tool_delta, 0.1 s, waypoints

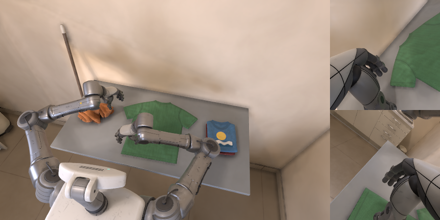R -195 995 552, 0 100 0, -98 0 20, 71, tips 11 7 134, 25 93 136, 6 95 135, -11 94 131. L -285 937 783, 0 100 0, -56 0 -83, 72, tips 11 -6 134, 25 -95 135, 6 -93 135, -11 -94 131. Base. Camera 1104, 1 79 62, 100 -1 0

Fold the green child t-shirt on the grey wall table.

R500501504499500499488t501507500i500492500m500493500r500492500 L499490509501500507488t501493500i500508500m500508500r500507500 B500500500
